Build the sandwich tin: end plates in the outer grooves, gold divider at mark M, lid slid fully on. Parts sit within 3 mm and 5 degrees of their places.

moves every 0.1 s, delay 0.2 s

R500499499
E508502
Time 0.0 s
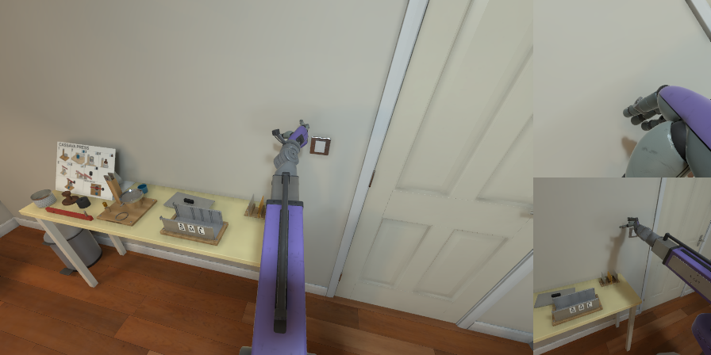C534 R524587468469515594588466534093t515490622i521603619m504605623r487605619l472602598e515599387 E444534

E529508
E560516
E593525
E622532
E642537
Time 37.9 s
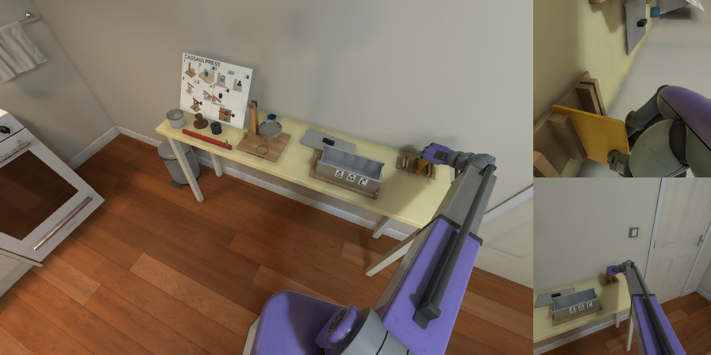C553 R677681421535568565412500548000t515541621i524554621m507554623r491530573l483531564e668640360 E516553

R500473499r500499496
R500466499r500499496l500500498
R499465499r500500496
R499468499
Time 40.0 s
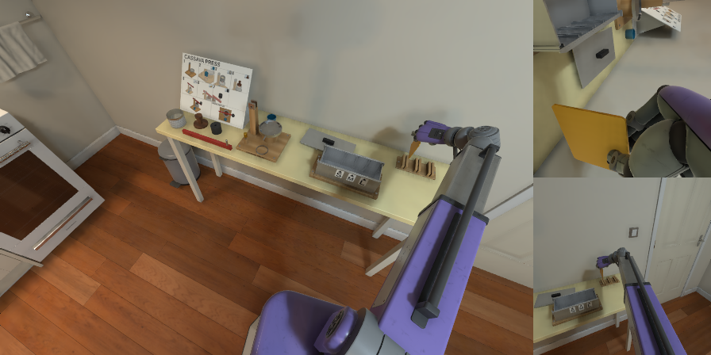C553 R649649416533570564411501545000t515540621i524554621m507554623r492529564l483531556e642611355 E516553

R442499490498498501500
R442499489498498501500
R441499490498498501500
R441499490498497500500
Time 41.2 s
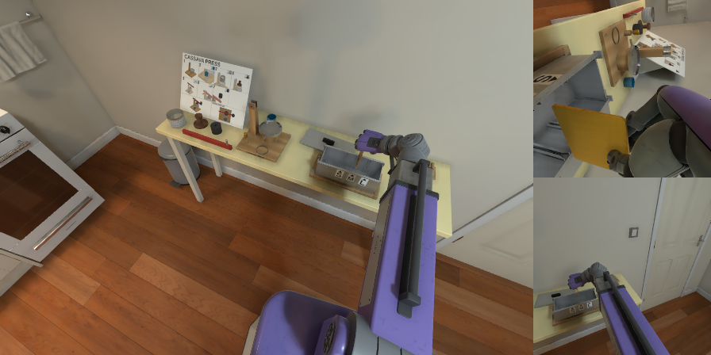C553 R596656402529574561408503540000t515540621i524554621m507554623r492529564l483531556e597615340 E516553

hold
R501499500
R501500500
R501500499
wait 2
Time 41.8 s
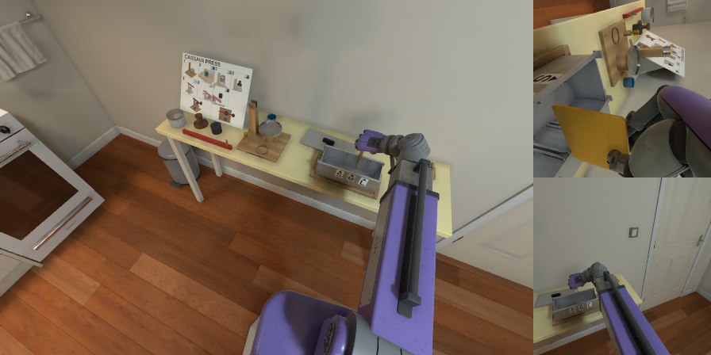C553 R596656402528574561408502540000t515540621i524554621m507554623r492529564l483531556e597616341 E516553

hold
R501502500499500500500
R501506500
R500509499
R500510499
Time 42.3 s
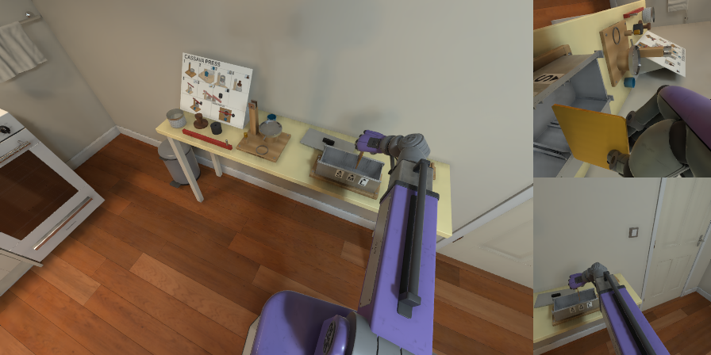C553 R596656402528574561408503540000t515540621i524554621m507554623r492529564l483531556e597616341 E516553

R501507500
R502505502
R501506500501500499500
R500508498503500498500
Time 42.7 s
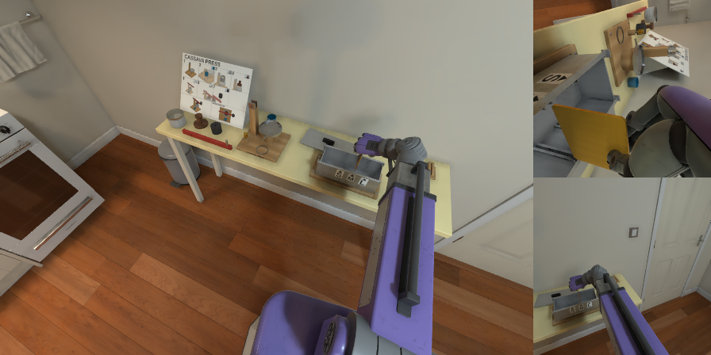C553 R596660403528574561408503540000t515540621i524554621m507554623r492529564l483531556e598619341 E516553

R499505497
hold
R500499499
hold
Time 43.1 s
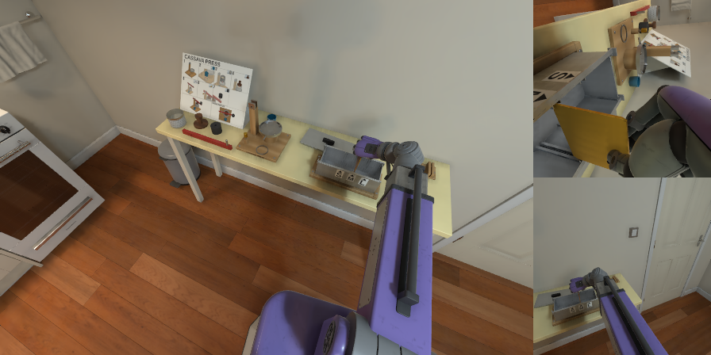C553 R596663403530572563408503540000t515540621i524554621m507554623r492529564l483531556e597622340 E516553

hold
R499504497504501498500
R498510494507501497500t500513495m499493497
R498519494
R499526497503500499500
R500530499
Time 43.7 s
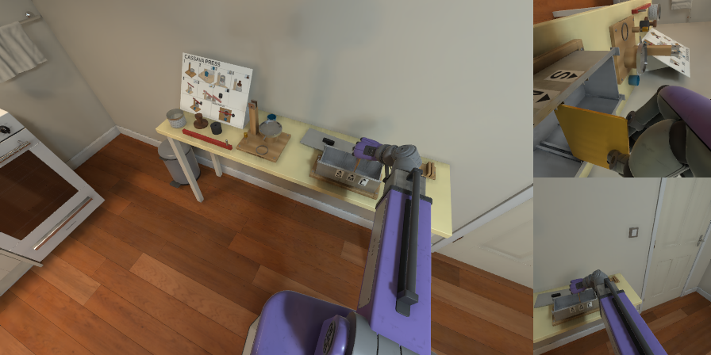C553 R596664402532569565409504541000t515541621i524554621m507554623r492529564l483531556e596624338 E516553

R500530499
R500526499
R500520499t500510496i499495498m499494497r500500499
R500512499t500503499i500498500m500498499
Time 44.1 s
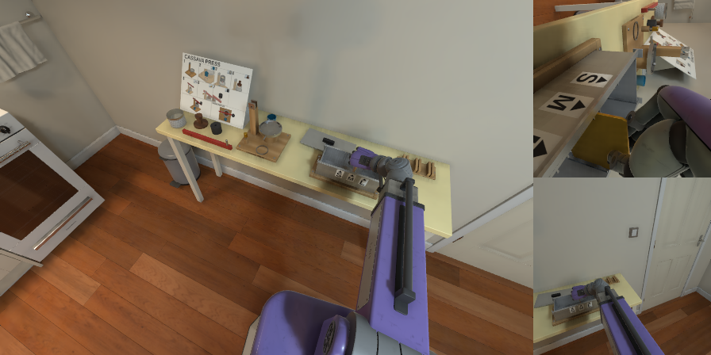C553 R595675401532567567409503541000t515541622i524554621m506554623r492529564l483531556e595634336 E516553

R500507499t500499500i500501500m500501500r499500500l500500499
Rr499500500l500500499
Rt500499500i500501500m500501500r500500499l500500501
Ri500501500m500501500r501500500l500500501
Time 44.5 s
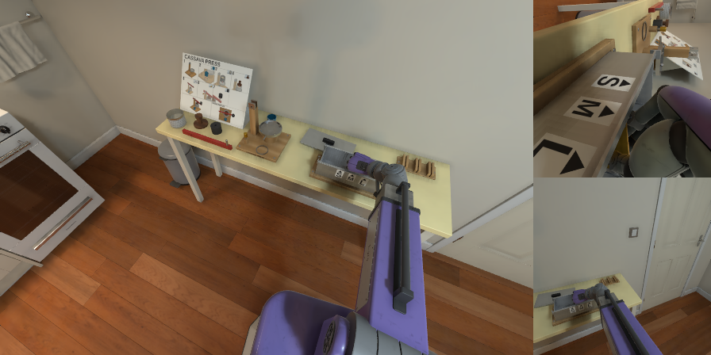C553 R595681401532567567409503541000t515540622i524555621m506554624r492529564l483531556e595639336 E516553

Rt500497500i500503501m500503500
Rt500494499i500506501m500508499r500500503l500500502
Rt500493500i500507501m500508499l500500508
Rr499501509l500500510
Rm500502500r499500504l500501509
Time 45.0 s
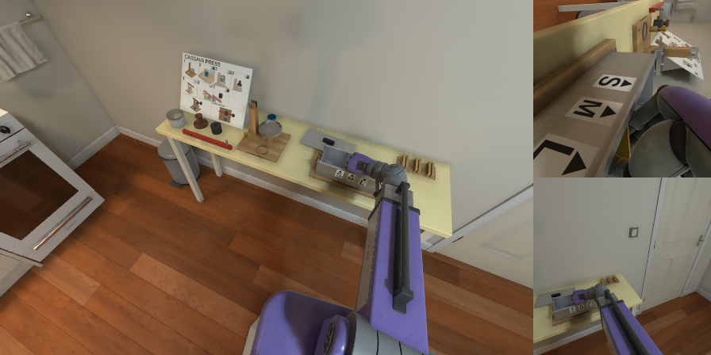C553 R595682401532567567409503541011t515535621i524560622m506561623r492529566l482531557e595639337 E516553

Rr499502508l500502505
R500492499r499502504l500502504
R500478499r500501503l500501502
R500467499r500501502l500500502
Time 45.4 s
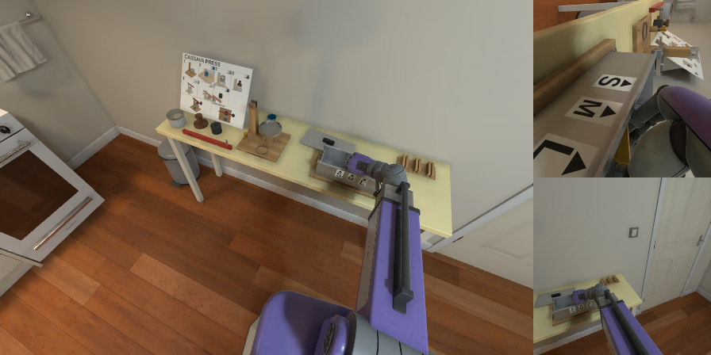C553 R595681401532567567409503541018t515531622i524564623m506564623r491530575l482532567e595639337 E516553

R500465499
R501473500r500500501
R501486500l501500502
hold
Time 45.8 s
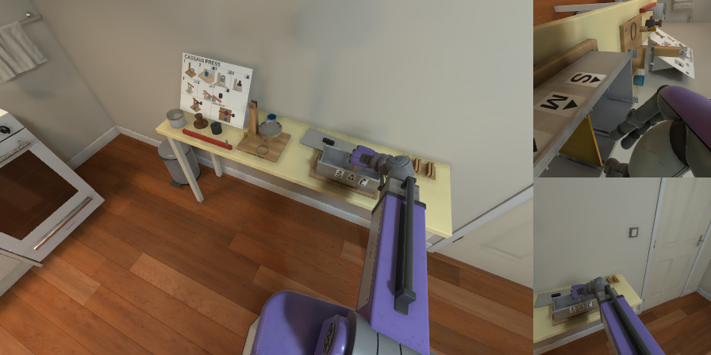C553 R595670401532567567409503541018t515531622i524564623m506564623r491532578l482532569e595631336 E516553

hold
Ri500501500
Rt500496501i499507501m500497499
Rt500484503i498519501m499490494
R500499499t500472502i495530498m499480480
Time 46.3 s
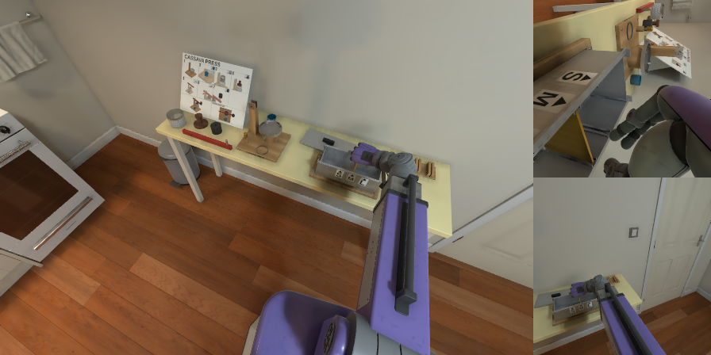C553 R596668401532567567409503541019t515531622i524564623m506564623r491531579l482532570e595628336 E516553

Rt501469500i493531495m500478471
Rt501475497m501484474
Rt500485498i496510497
Rt500493498m501497492
